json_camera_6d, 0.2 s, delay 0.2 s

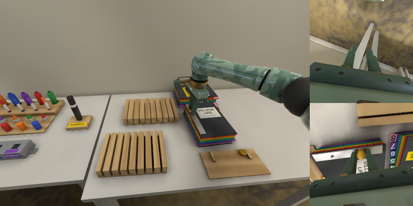R 173 25 622, 0 79 61, -22 -59 77, 24. L -189 486 474, 18 62 77, -97 24 3, 28. Base. Head -12 37. Camera 1336, 0 -80 -61
{"right": {"position": [0.173, 0.025, 0.622], "rotation": [-0.976, 0.129, -0.174, -0.217, -0.594, 0.774], "gripper": 0.024}, "left": {"position": [-0.189, 0.486, 0.474], "rotation": [0.171, 0.748, -0.641, -0.969, 0.244, 0.026], "gripper": 0.028}, "base": [0.000, 0.000, 0.000], "head": [-0.214, 0.649]}

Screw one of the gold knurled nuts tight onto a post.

{"right": {"position": [0.172, 0.024, 0.621], "rotation": [-0.630, 0.466, -0.622, -0.777, -0.378, 0.504], "gripper": 0.039}, "left": {"position": [-0.190, 0.486, 0.474], "rotation": [0.171, 0.749, -0.641, -0.969, 0.244, 0.026], "gripper": 0.029}, "base": [0.000, 0.000, 0.000], "head": [-0.214, 0.650]}
